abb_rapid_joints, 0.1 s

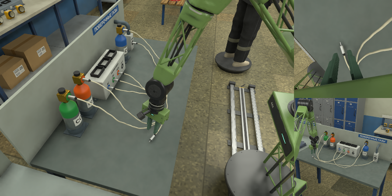R joints -13 41 120 31 15 -82, 743 198 57, 7 16 -98, 91 -42 0, 25. Torso joints 663. Base. Camera 654 745 797, 15 -71 -69, -98 -20 0
MoveAbsJ [-13.5,41.0,119.6,31.4,15.3,-81.9], vmax, fine, tool0;
g_MoveTo 25.2;
Set_torso [662.9];
Set_base [0.0,0.0,0.0];

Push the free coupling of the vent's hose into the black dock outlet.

MoveAbsJ [-13.7,41.2,119.9,32.5,15.0,-83.3], vmax, fine, tool0;
Set_base [0.0,0.1,0.0];
